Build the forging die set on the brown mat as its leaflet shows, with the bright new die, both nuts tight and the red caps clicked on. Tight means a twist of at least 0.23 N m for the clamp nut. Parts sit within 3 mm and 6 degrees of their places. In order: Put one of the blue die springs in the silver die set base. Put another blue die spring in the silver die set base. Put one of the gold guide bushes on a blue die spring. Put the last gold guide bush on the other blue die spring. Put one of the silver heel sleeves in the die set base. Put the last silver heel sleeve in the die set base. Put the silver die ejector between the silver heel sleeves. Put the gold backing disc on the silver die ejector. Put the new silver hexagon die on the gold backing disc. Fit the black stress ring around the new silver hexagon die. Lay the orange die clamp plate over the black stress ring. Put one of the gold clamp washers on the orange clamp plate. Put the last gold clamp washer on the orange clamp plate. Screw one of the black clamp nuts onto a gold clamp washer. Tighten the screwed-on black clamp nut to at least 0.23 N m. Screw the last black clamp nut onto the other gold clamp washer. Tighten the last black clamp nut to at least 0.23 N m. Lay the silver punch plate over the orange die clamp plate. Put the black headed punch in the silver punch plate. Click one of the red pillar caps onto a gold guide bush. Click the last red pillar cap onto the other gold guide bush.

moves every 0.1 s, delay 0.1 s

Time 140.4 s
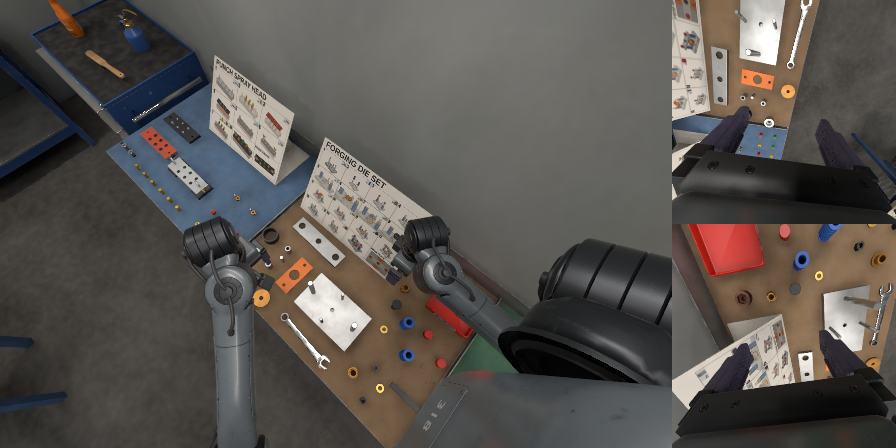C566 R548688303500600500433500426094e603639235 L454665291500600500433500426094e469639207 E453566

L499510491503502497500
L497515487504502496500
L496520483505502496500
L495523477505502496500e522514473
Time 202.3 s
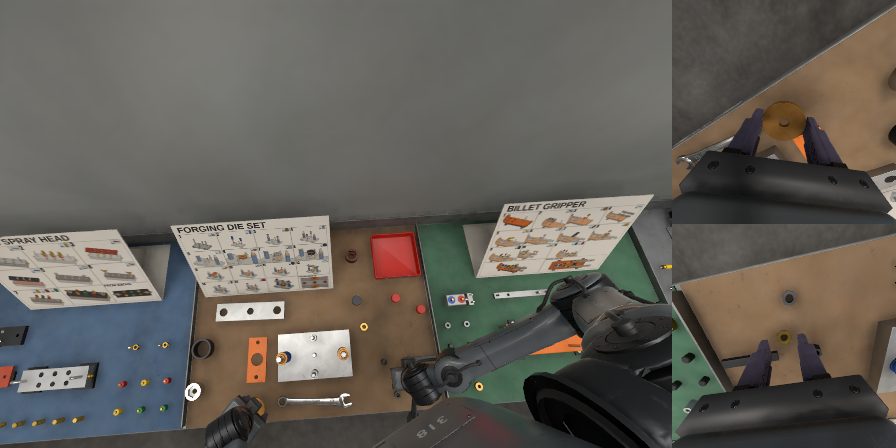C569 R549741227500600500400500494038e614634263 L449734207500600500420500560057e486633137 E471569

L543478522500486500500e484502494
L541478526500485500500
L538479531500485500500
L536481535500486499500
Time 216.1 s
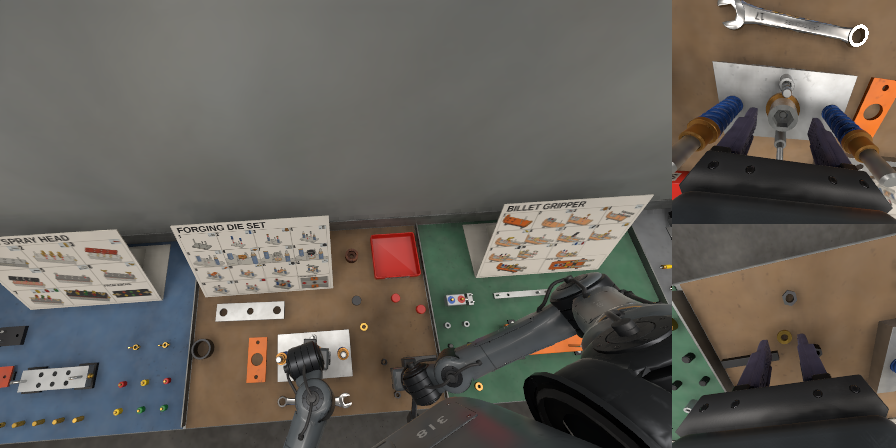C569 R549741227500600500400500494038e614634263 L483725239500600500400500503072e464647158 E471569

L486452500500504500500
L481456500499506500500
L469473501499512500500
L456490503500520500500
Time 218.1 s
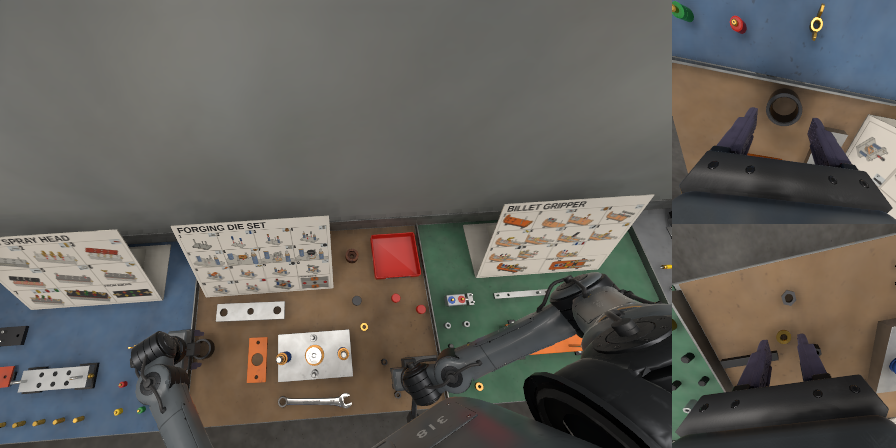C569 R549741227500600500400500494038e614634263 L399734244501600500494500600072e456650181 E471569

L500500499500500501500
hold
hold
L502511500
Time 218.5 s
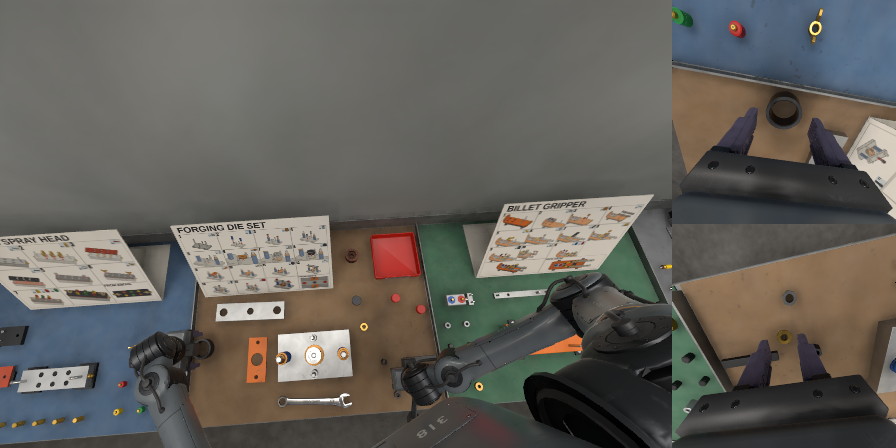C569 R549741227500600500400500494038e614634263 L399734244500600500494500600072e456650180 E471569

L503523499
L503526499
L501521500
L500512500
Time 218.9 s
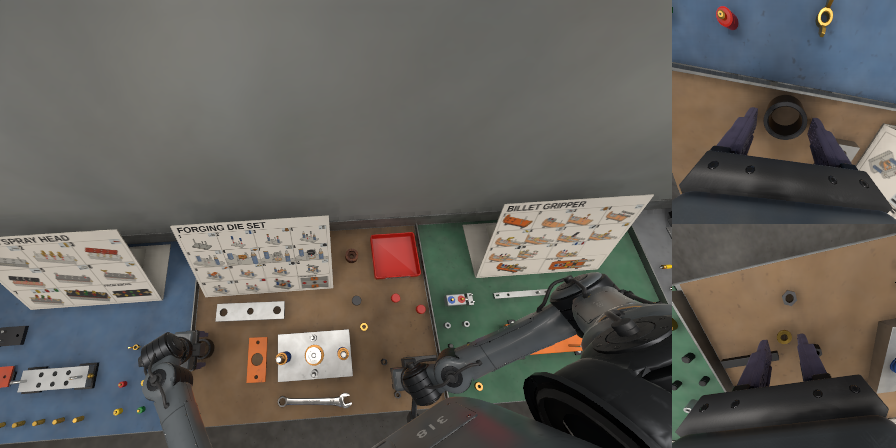C569 R549741226500600500400500494038e614634263 L400744244500600500494500600072e453650182 E471569

hold
hold
hold
L500500500500500500472
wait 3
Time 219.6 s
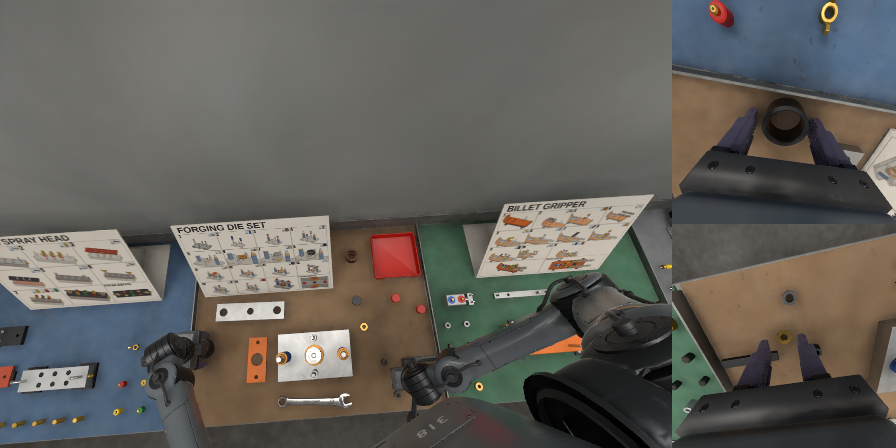C569 R549741227500600500400500494038e614634263 L400745244500600500494500600072e453650182 E471569

hold
hold
hold
hold
L503486502500499500500
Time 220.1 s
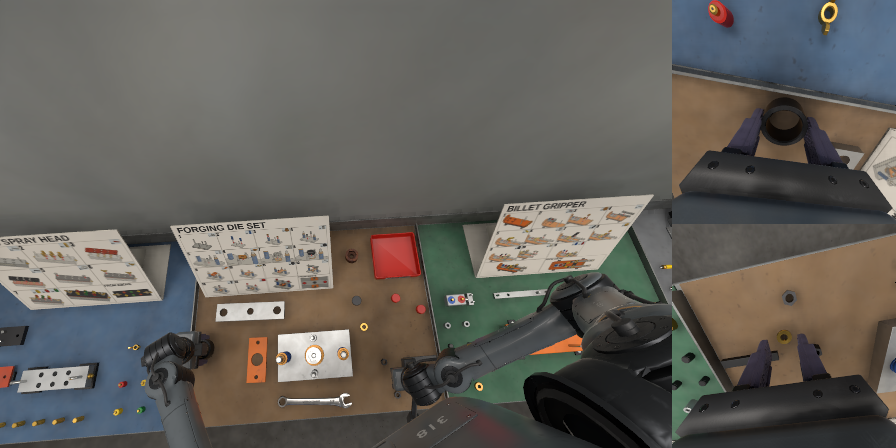C569 R549741227500600500400500494038e614634263 L400745244500600500494500600057e453650182 E471569

L509473506500498500500
L521471515500494500500
L534476523500490500500
L542482525500486500500
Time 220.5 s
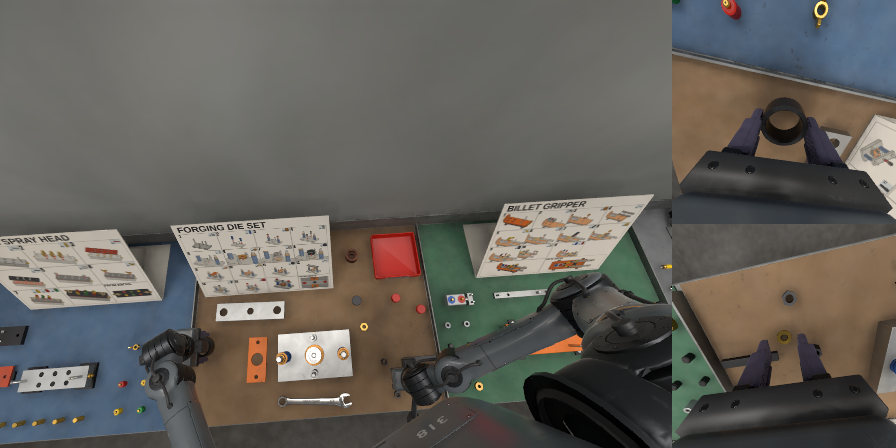C569 R549741226500600500400500494038e614634263 L406735248500600500487500599057e459650180 E471569

L543487521500483500500
L541490518500482500500e514500500
L539490514500482499500
L536491510500482500500
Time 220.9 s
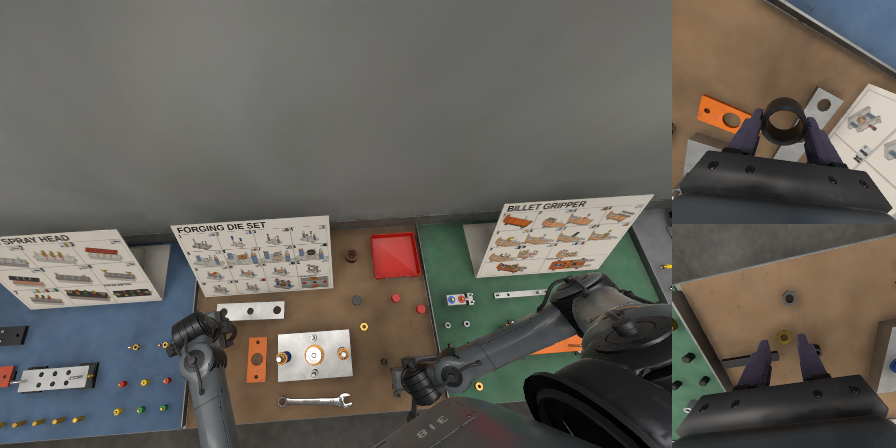C569 R549741226500600500400500494038e614634263 L425729257500600500462500593057e465650179 E471569

L534491506500483500500
L533491503500483500500
L533491502500482500500
L532492500500482500500
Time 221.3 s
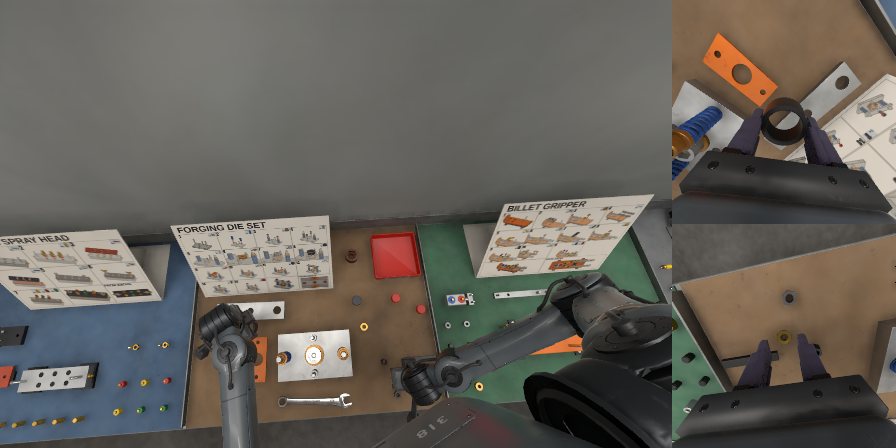C569 R549740227500600500400500494038e614634263 L440725259500600500439500579057e467650176 E471569

L532492497500482499500
L533491494500482499500
L534491491499482500500
L535491488499483500500
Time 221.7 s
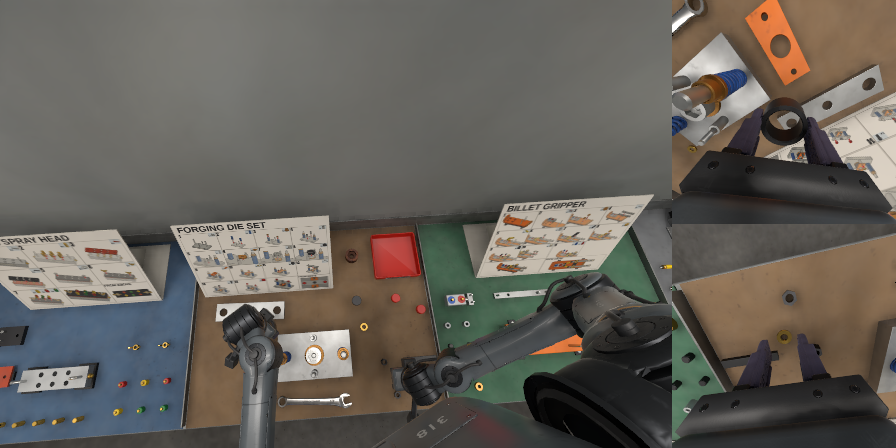C569 R549740226500600500400500494038e614634263 L455722257500600500419500559057e466650172 E471569

L536490486500483500500
L539491481500482500500
L540493477500483500500e493498490
L539501474500486499500e505497489
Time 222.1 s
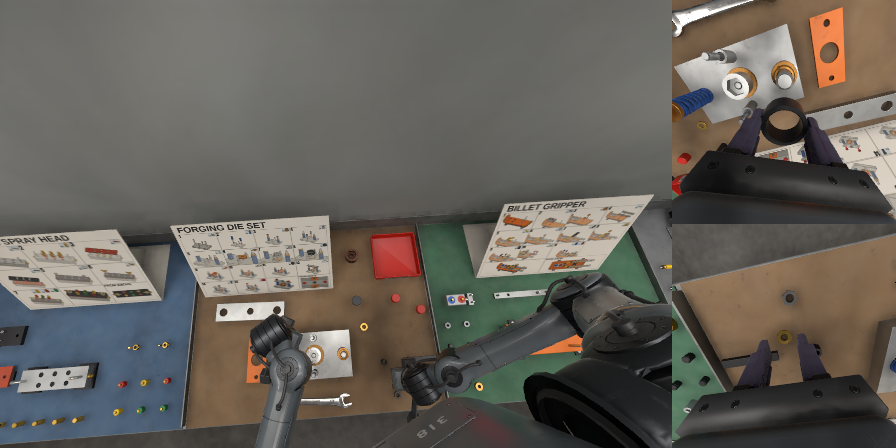C569 R549740227500600500400500494038e614633263 L471718250499600500406499535057e463649166 E471569

L535510474499488499500
L524519482499493500500
L511522491500497500500
L504514497
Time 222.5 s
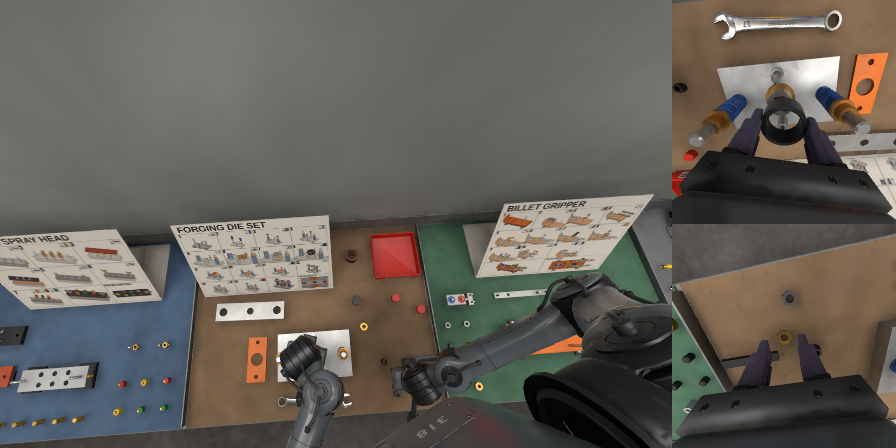C569 R549743227500600500400500494038e613636264 L484726241500600500402500520057e474650161 E471569

hold
L499500500
hold
hold
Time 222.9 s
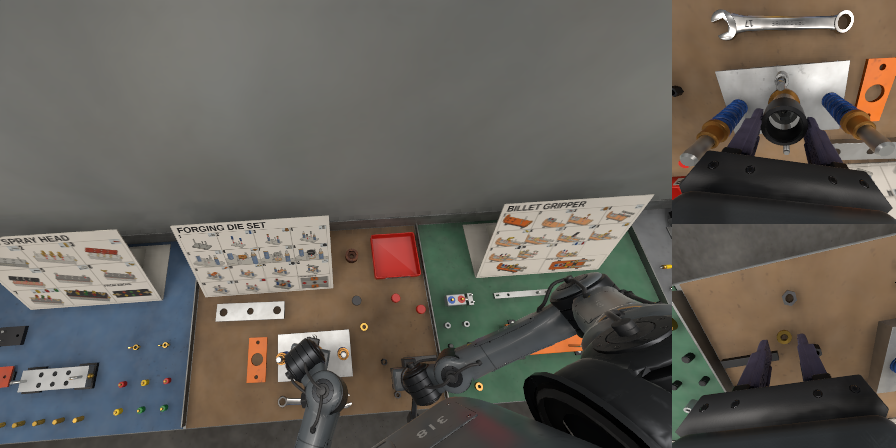C569 R549740226500600500400500494038e614634263 L485726240500600500402500520057e476647160 E471569

hold
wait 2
L500505500
L500511500
L501514500
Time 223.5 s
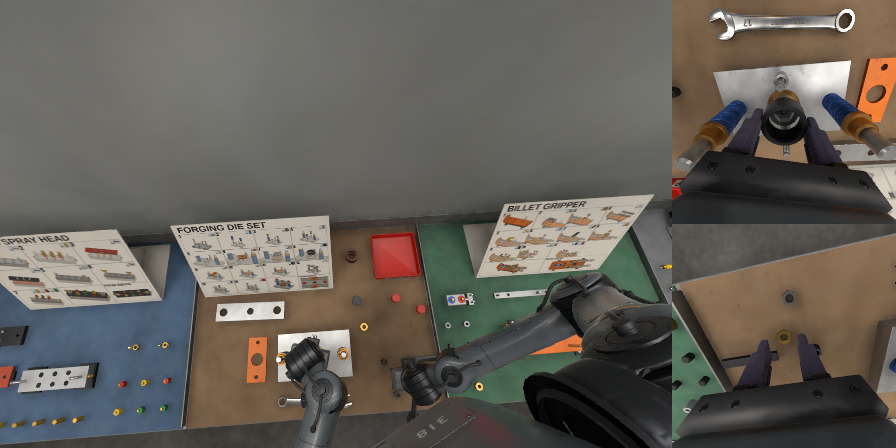C569 R549741227500600500400500494038e614634263 L485729240500600500402500520057e478646160 E471569

L500514501
L500515500
L500516500
L500510500
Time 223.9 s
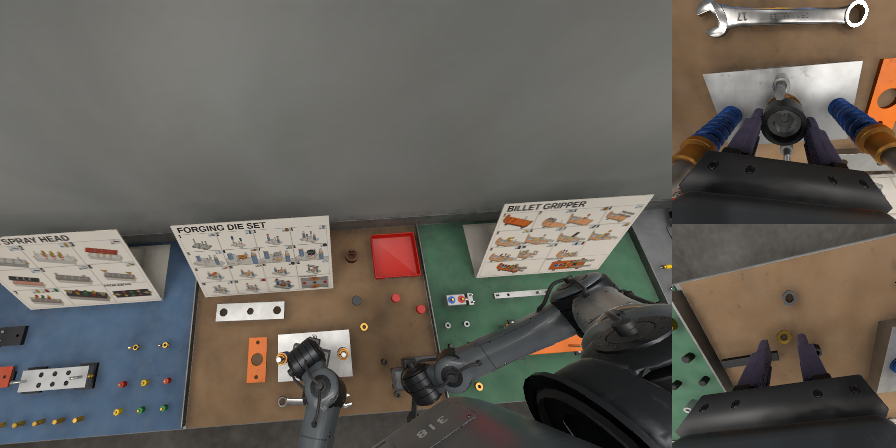C569 R549740226500600500400500494038e614634263 L485736240500600500402500520057e482645161 E471569

hold
hold
L500500500500500500513
hold
hold
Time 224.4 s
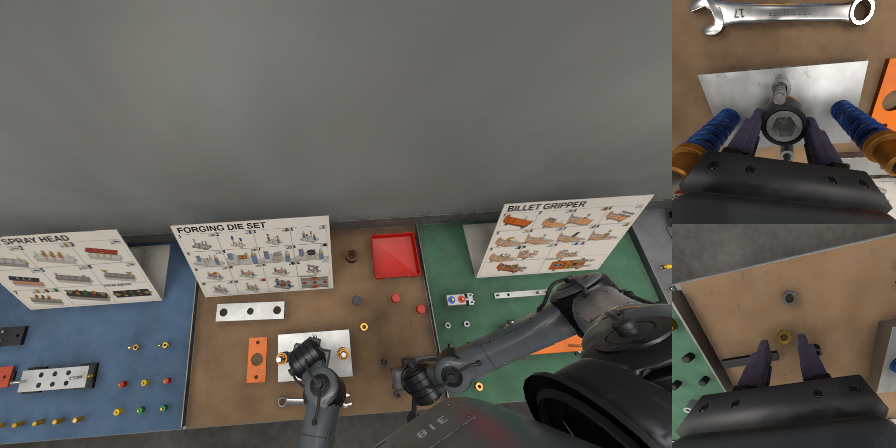C569 R549741226500600500400500494038e614634263 L485737240500600500402500520061e483645162 E471569

hold
hold
L499497500
L499484500
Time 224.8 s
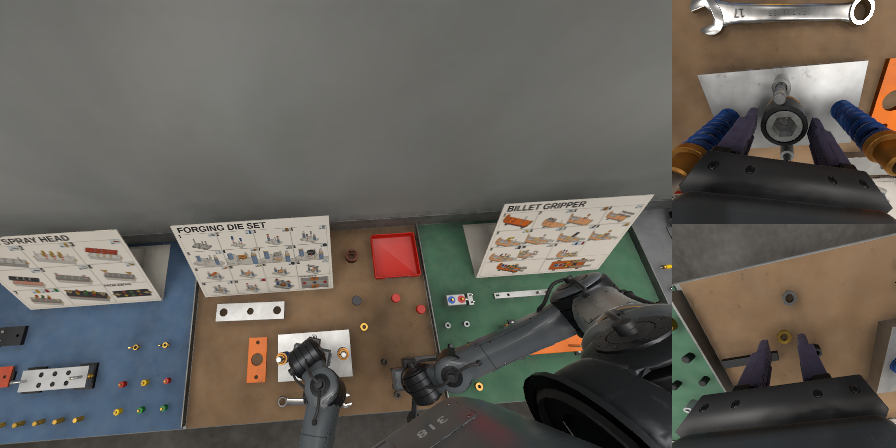C569 R549741227500600500400500494038e614634263 L485736240500600500402500520070e483645161 E471569

L497472503500503500500
L488472515500515500500
L477479526500527500500
L473486527500534500500
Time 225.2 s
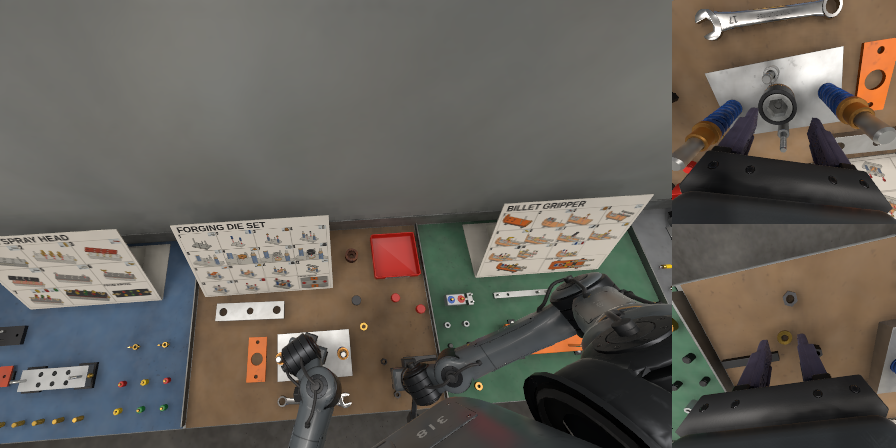C569 R548743228500600500400500494038e613636264 L479728247500600500408500540070e470651164 E471569

L476490521500537500500
L479493515500537500500
L480494513500537500500
L482494509500537500500
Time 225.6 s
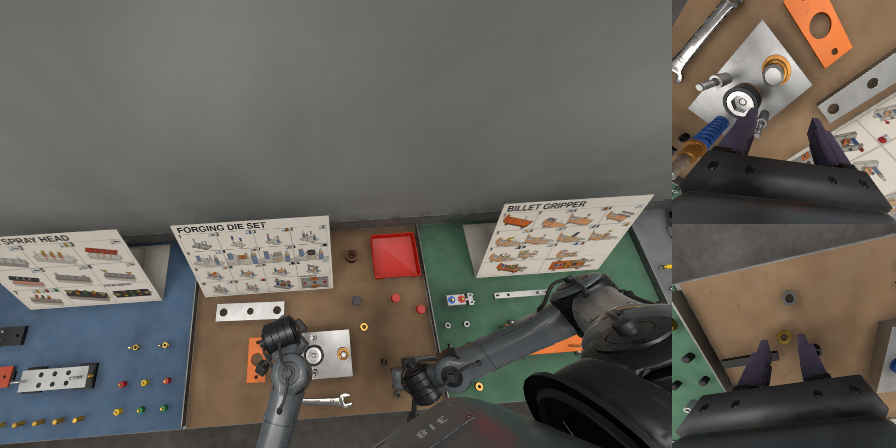C569 R549740227500600500400500494038e614634263 L470722254500600500445500584070e463649167 E471569

L483495506500537500500
L483498503500537500500
L483500502500537500500
L484502500500537500500
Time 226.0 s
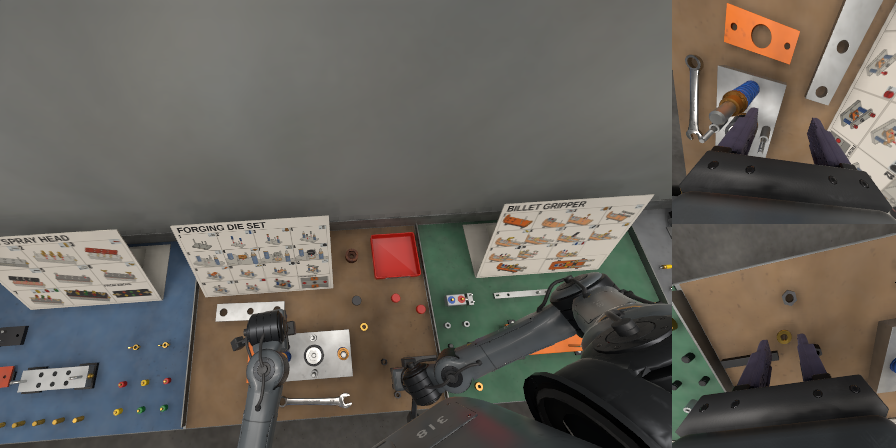C569 R549740227500600500400500494038e614634263 L462720255500600499499501600070e461649167 E471569

L485505498500537499500
L485507496500538499500
L484508494501537500500
L483508490501537500500e497498493
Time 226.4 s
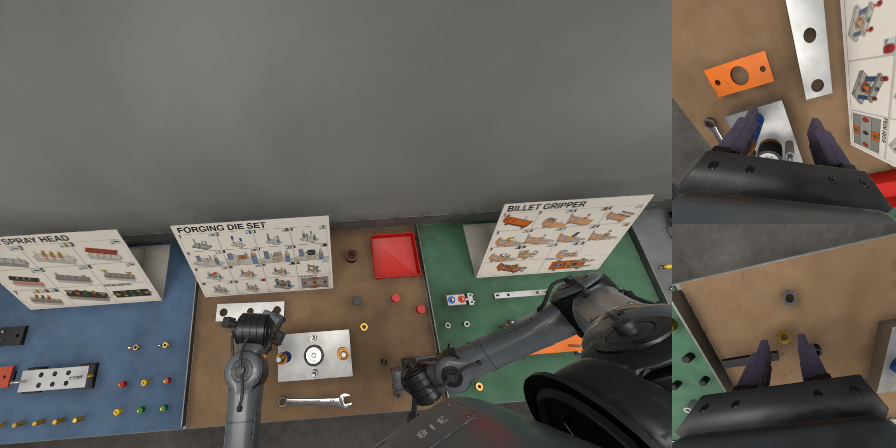C569 R549740227500600500400500494038e614634263 L455723254500600500554500584070e460649166 E471569

L483509487500537500500e498498493
L484511485500537500500
L482512482500537500500
L480519476500535500500
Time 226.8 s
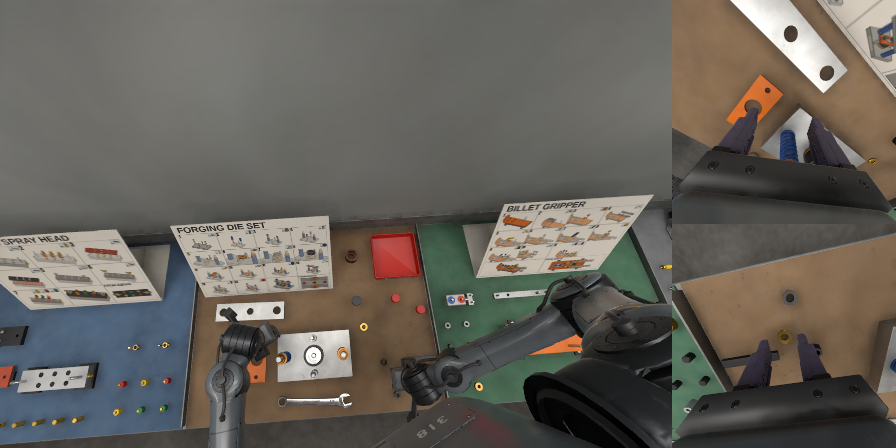C569 R549741227500600500400500494038e614634263 L448728247500600500591500541070e456648162 E471569

L481525473500532500500
L485525476500524500500e466493491
L489521482500515500500
L494513490500507499500
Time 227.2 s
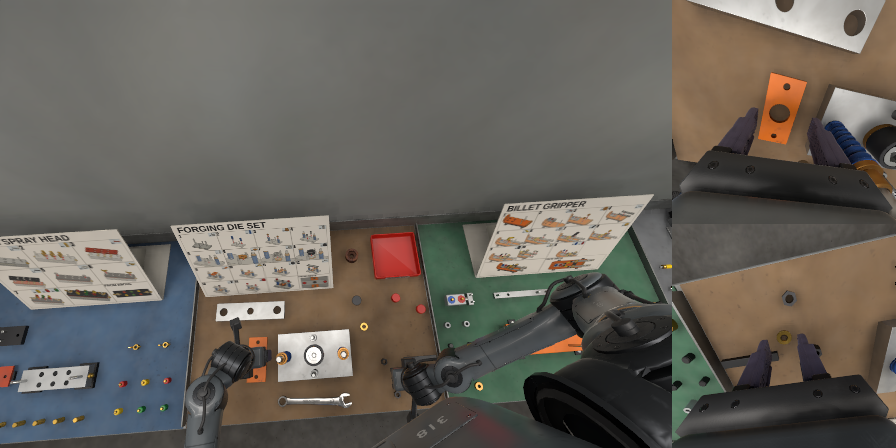C569 R549741227500600500400500494038e614634263 L441738237499600500600501505070e443646158 E471569

hold
hold
hold
L501509500
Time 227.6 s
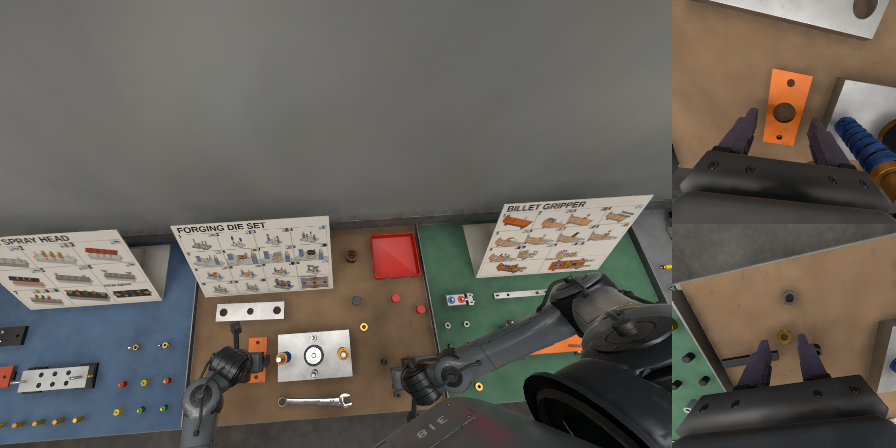C569 R549741227500600500400500494038e614634263 L440740236500600500600500503070e443645158 E471569

L503517501500501501500
L502518502
L500516501500500500500e488500509
L499509500e489499506
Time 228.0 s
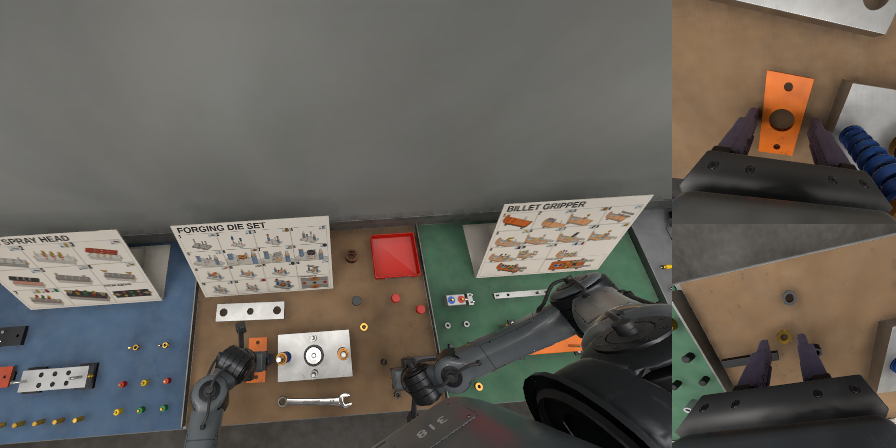C569 R549741226500600500400500494038e614634263 L441747237500600500600500502070e439646162 E471569

hold
hold
hold
L500500500500500500472
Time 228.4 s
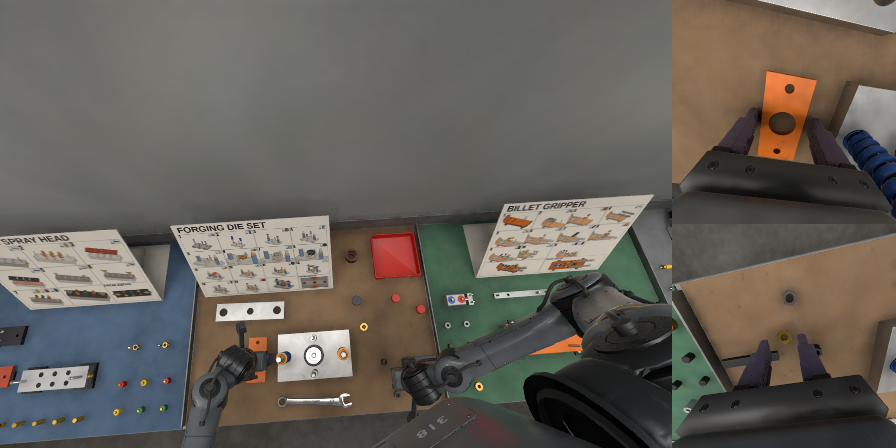C569 R549741227500600500400500494038e614634263 L441747237500600500600500502070e438645162 E471569

hold
hold
hold
hold
hold
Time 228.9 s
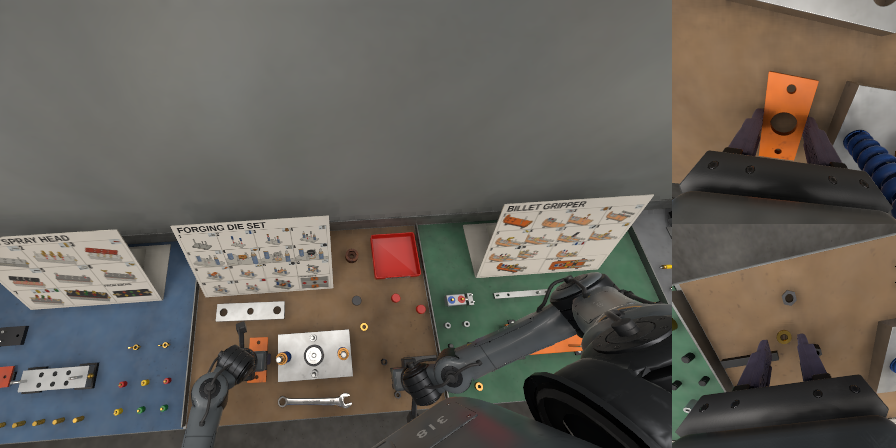C569 R549741227500600500400500494038e614634263 L441747237500600500600500502056e438645162 E471569

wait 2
L501485500
L503469500
L506457501e517500485
L510450502
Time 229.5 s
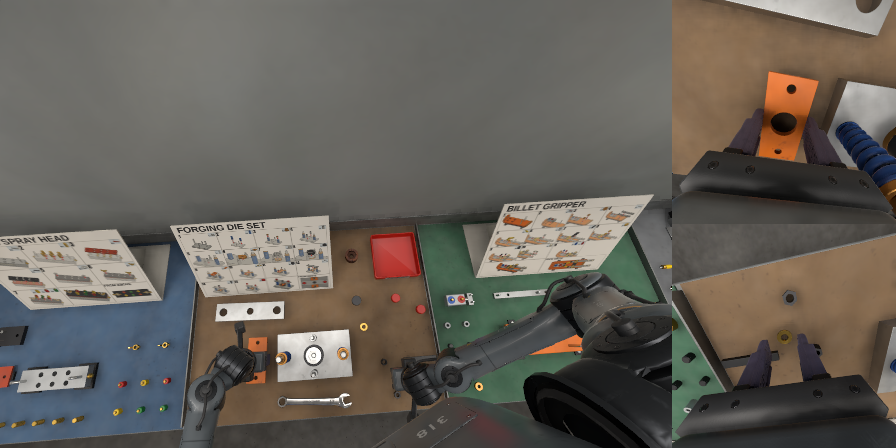C569 R549741226500600500400500494038e614634263 L442739236500600500600500502056e441645157 E471569

L514448502
L514449503
L515450502500499500500
L518454502e574499513
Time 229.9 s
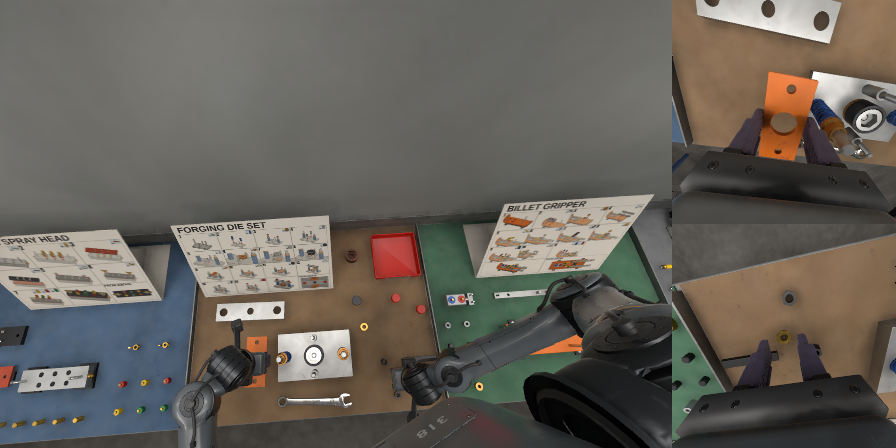C569 R549741226500600500400500494038e614634263 L448716237500600500600500502056e465647157 E471569

L531470502499499500500e541496503
L544487503499499500500e501498493
L550498504500499500500e480501492
L551503505
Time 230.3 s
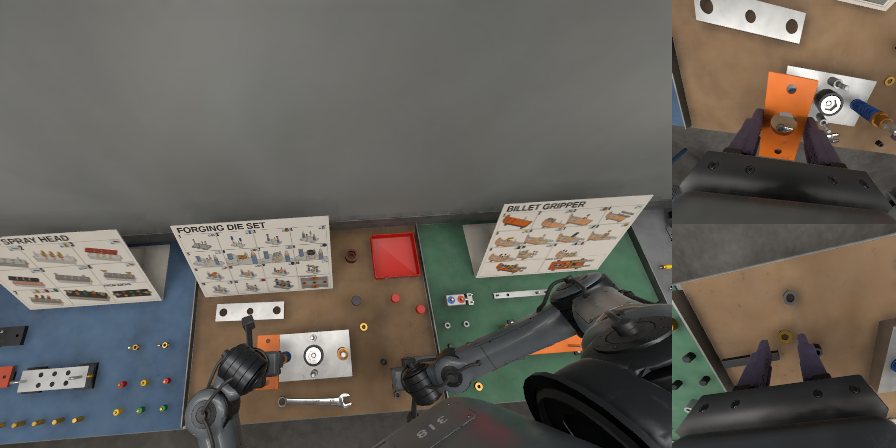C569 R549741226500600500400500494038e614634263 L463706238499600500600501504056e470646156 E471569

L546516506500499499500
L538528504500499499500
L526530502
L517525500
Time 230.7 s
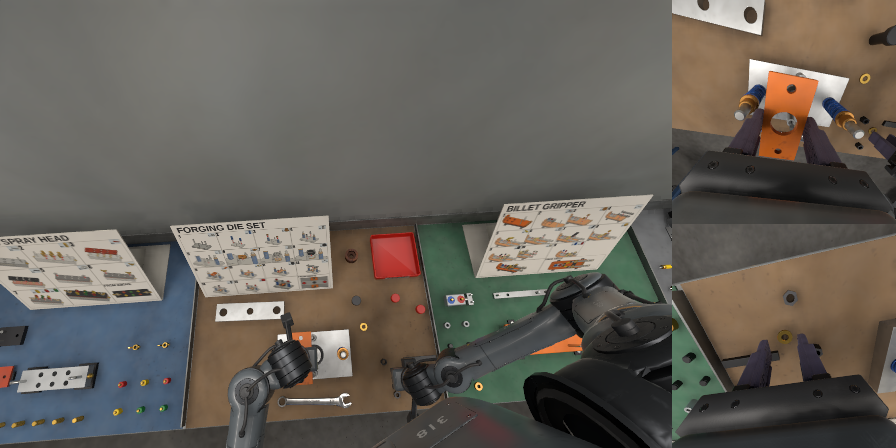C569 R549741227500600500400500494038e614634263 L481714239499600500600501505056e451648162 E471569

L509514500
hold
hold
hold
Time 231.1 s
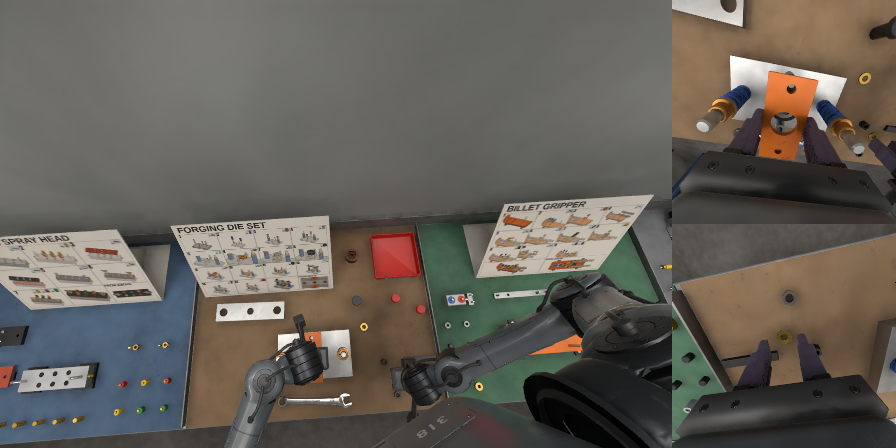C569 R549741227500600500400500494038e614634263 L484720239500600500600500505056e446648165 E471569

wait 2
R500508500 L500506501500499500500
R500515500 L501512501
R499516500 L500516501
R500514500 L501517500
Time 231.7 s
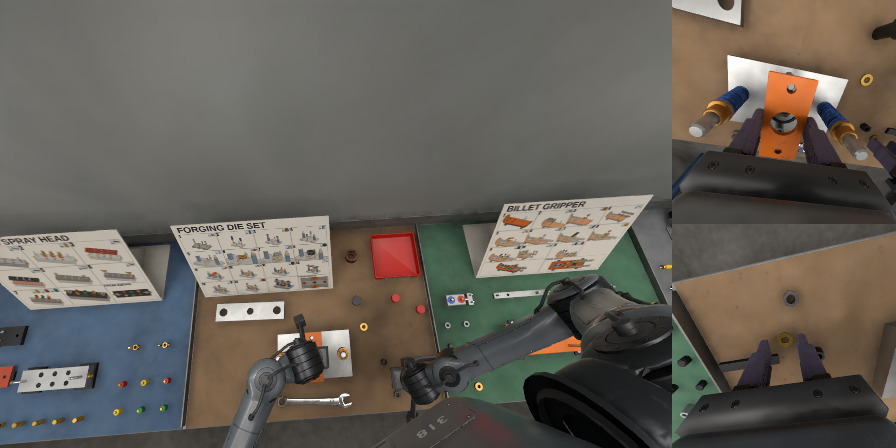C569 R549745226500600500400500494038e612635261 L485723240500600500600500506056e442648168 E471569

R500509500 L500518500
L500518500
L500511500
L500503500
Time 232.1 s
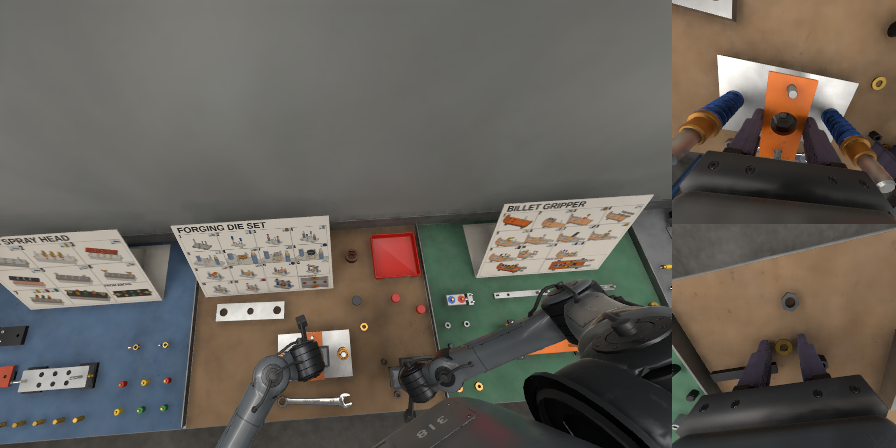C569 R549748226500600500400500494038e611636261 L485732240500600500600500506056e437647173 E471569

hold
hold
R500500500500500500462 L500500500500500500510
hold
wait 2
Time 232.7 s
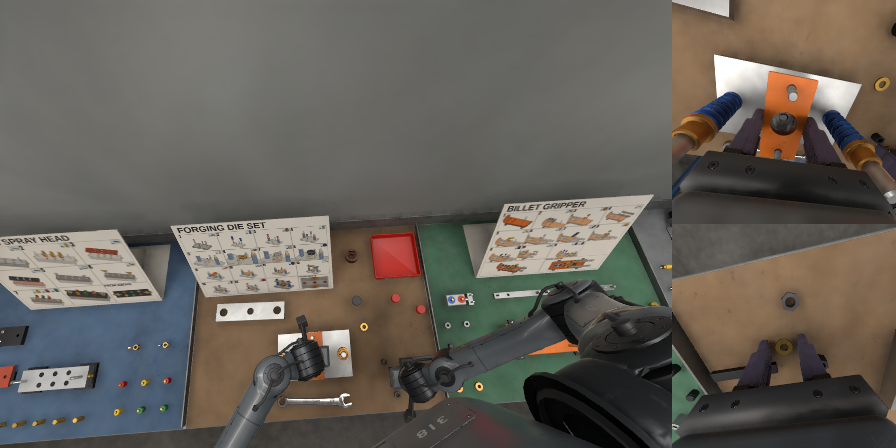C569 R549748226500600500400500494025e611636261 L485732240500600500600500506056e438647173 E471569

hold
hold
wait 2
L499484500500498500500e510502488
L496467501500495500500e523503476
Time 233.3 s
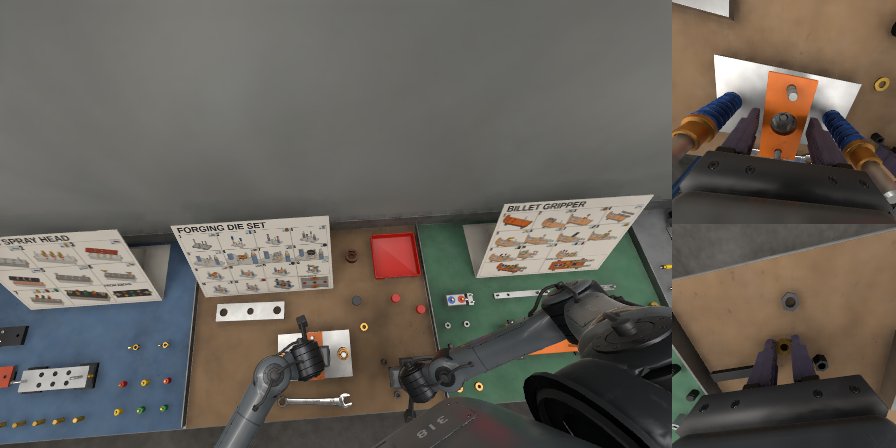C569 R549748226500600500400500494023e611636261 L484731240500600500600500507066e439647171 E471569

L491456501500490500500
L485452501500483500500
L480460500500475501500
R500497500 L477472499499469501500
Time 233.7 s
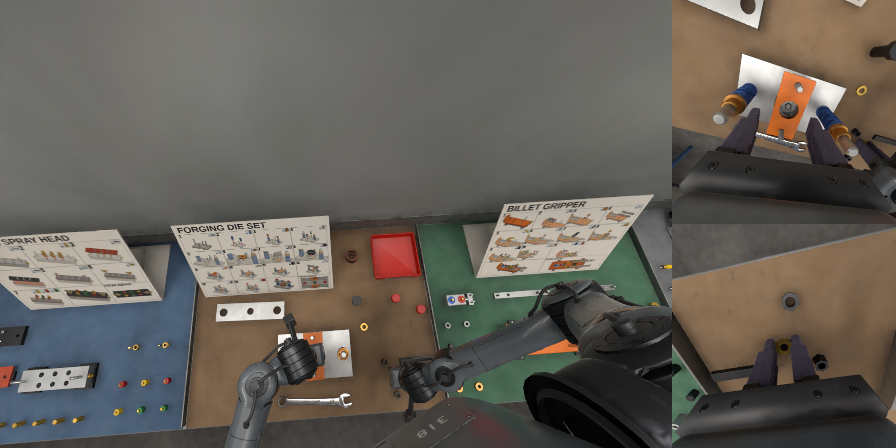C569 R549748226500600500400500494023e611636261 L480712240501600501596499527066e459647158 E471569

R495485500 L476486500499465501500
R489473500 L478498500499462500500
R475470500 L478504501500461500500
R461473500 L479505501500461501500
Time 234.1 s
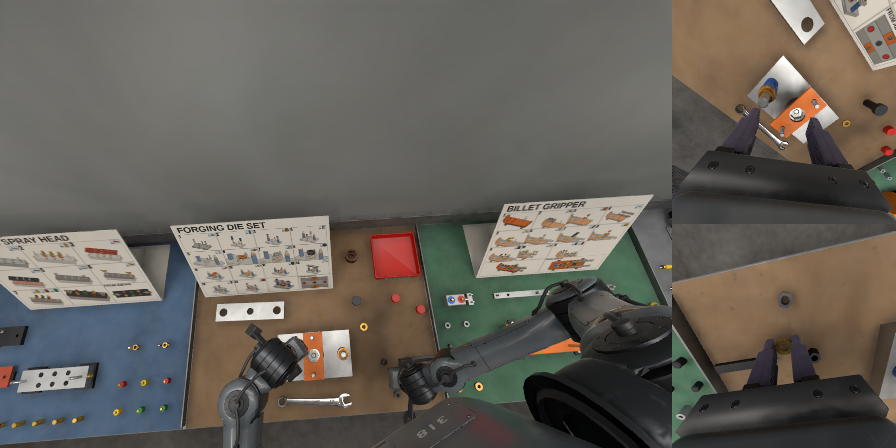C569 R545740226500600500400500494023e612635261 L470707240501600500569500573066e466646154 E471569

R451477500 L479505501500462501500
R450480500e476518482 L480504501500463500500
R450482500e472518479 L481505500500462500500
R449483501e469517477 L481505501500462501500
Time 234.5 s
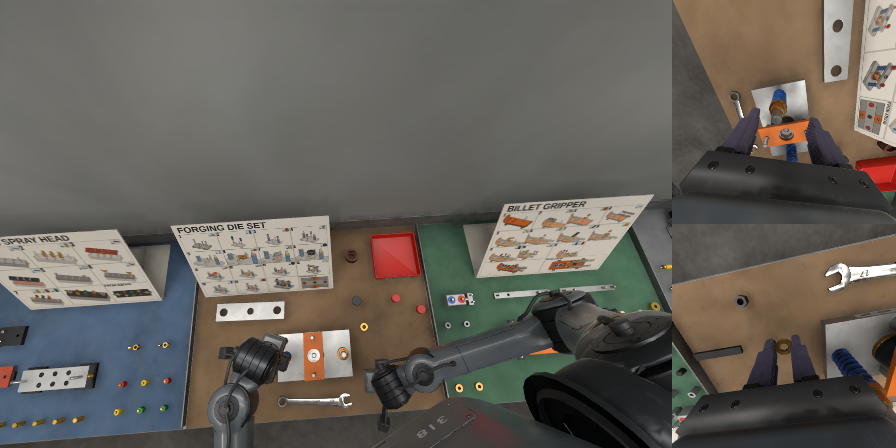C569 R525730227500600500400500494023e602642253 L461709241501600500517500599066e466646153 E471569

R449484500e465516476 L479505501500462501500
R449485500e462514479 L478505501500463500500
R449486500e458512482 L477506501500463500500
R450488500 L476506501500463501500
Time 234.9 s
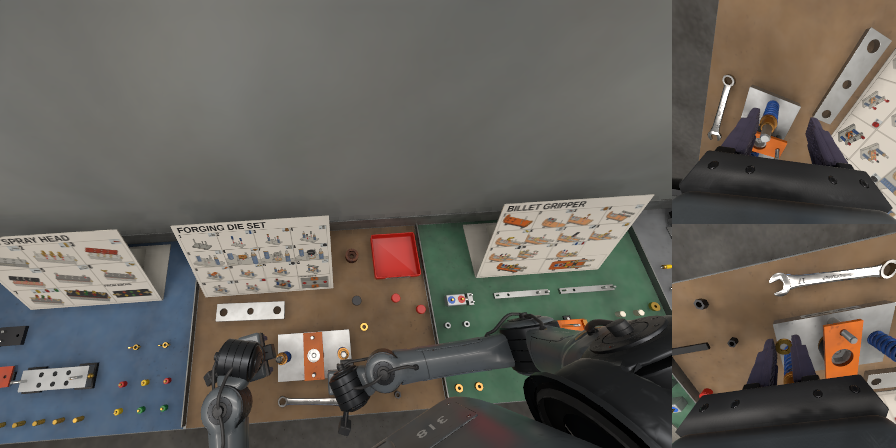C569 R502723227500600500400500494023e586649244 L452712241501600500460501592066e467646154 E471569

R458492501 L476506501500469501500
R469496500 L480505501500478500500
R484499500 L489503501500488500500
hold
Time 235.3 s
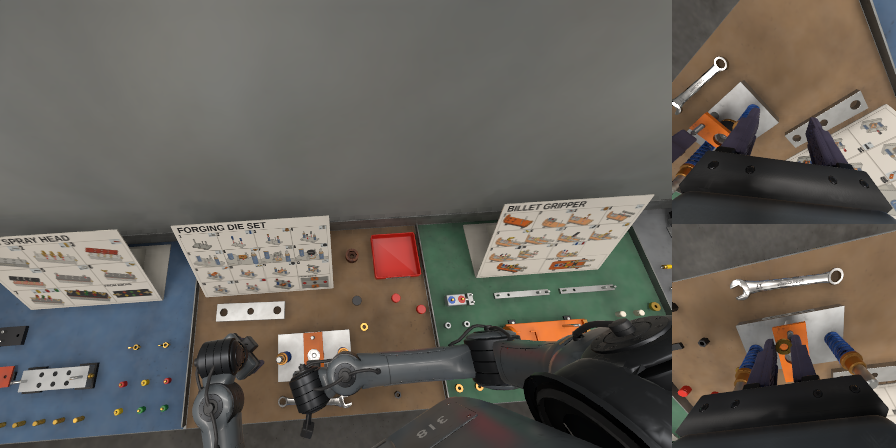C569 R485720227500600500400500494023e573650241 L442714242501600500426501567066e469647157 E471569

hold
hold
hold
hold
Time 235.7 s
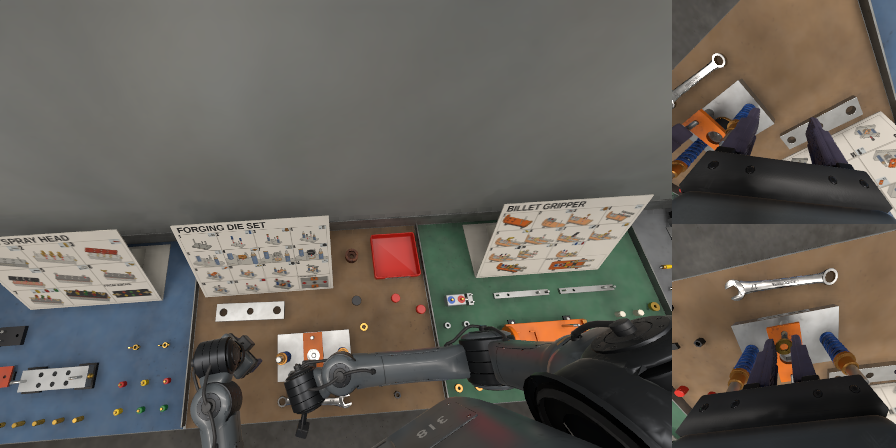C569 R485720227500600500400500494023e573650241 L442714242500600500425500566066e468647156 E471569

hold
R499506499
R499512499
R499514500
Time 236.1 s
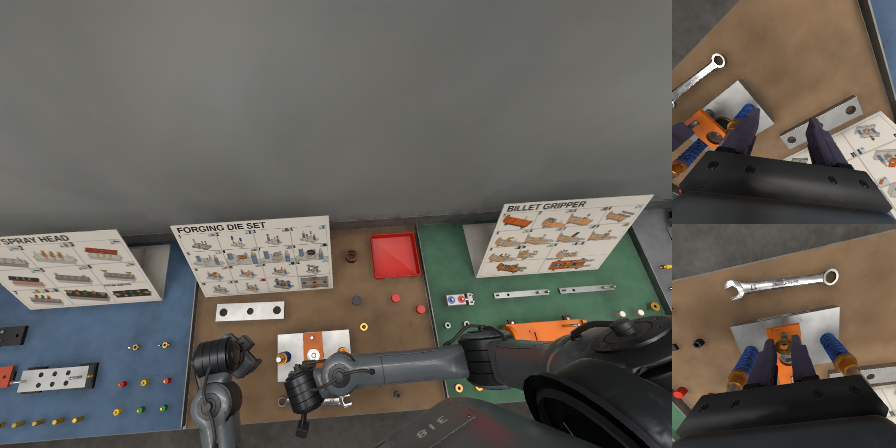C569 R485723227500600500400500494023e572650242 L442714242500600500425500567066e468647156 E471569

R500514501
R500515500
R500516499
R500510500
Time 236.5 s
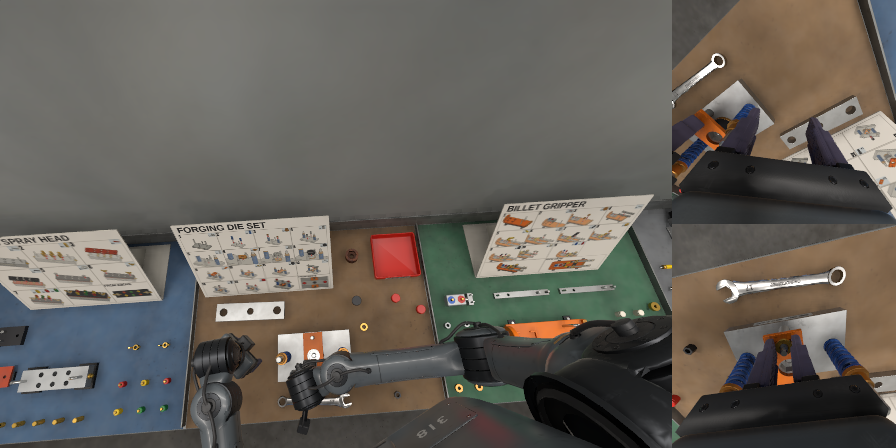C569 R485730227500600500400500494023e570650243 L442714242500600500425500567066e468647156 E471569

hold
R500501500
hold
R500501500500500500515
R500500500
hold
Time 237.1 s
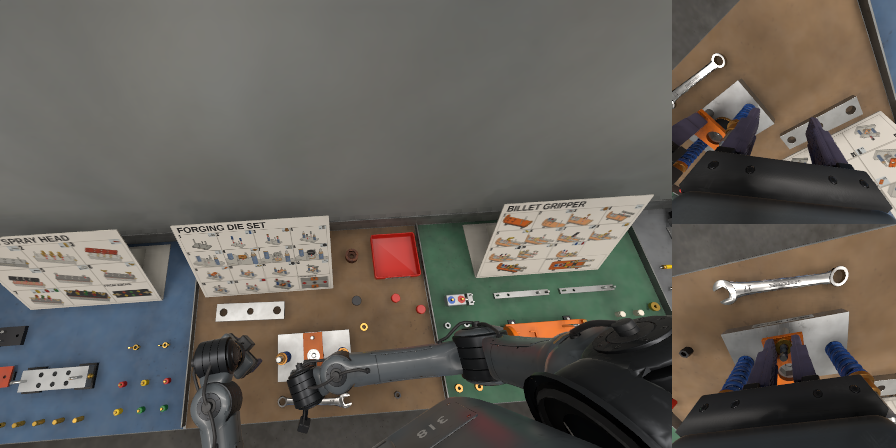C569 R485730227500600500400500494023e570650243 L442714242500600500425500567066e468647156 E471569

hold
hold
hold
R500497501
R501485505
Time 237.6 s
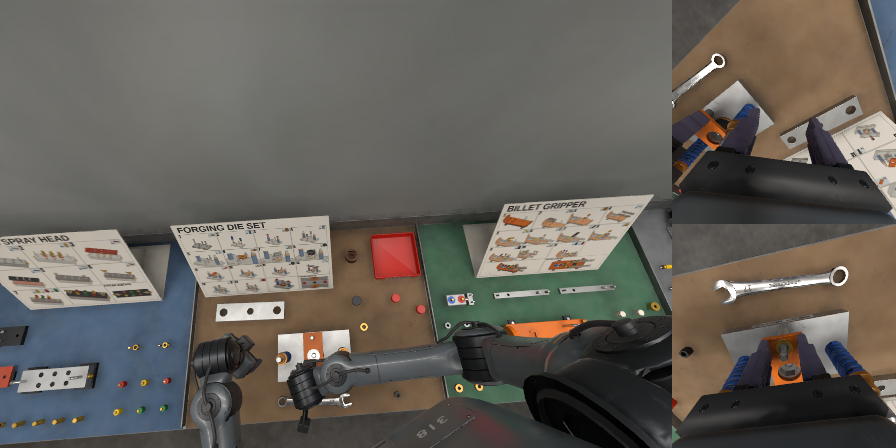C569 R485730227500600500400500494038e570650243 L442714242500600500425500567066e468647156 E471569

R504473512
R510469524
R515470536
R521472540
